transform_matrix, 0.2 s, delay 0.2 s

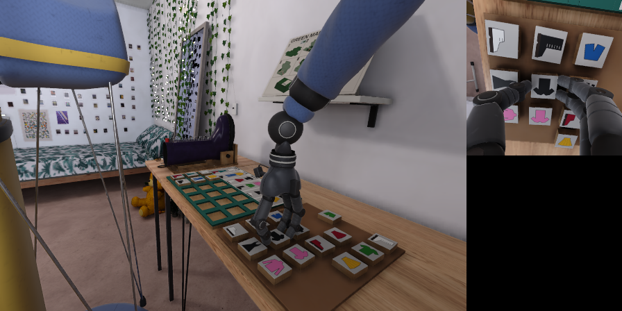R 394 -448 773, 0 -1 -100, 99 -13 0, 45, tips 0 -34 176, 15 33 178, -15 33 178. Camera -17 -719 1083, 66 71 -23, 74 -68 4
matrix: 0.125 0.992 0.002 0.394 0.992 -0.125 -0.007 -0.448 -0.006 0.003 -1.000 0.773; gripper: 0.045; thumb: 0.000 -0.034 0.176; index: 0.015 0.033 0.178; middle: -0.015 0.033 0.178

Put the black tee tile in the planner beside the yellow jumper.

matrix: 0.082 0.997 0.001 0.398 0.997 -0.082 -0.005 -0.439 -0.005 0.002 -1.000 0.797; gripper: 0.029; thumb: 0.000 -0.013 0.170; index: 0.015 0.015 0.173; middle: -0.015 0.015 0.173
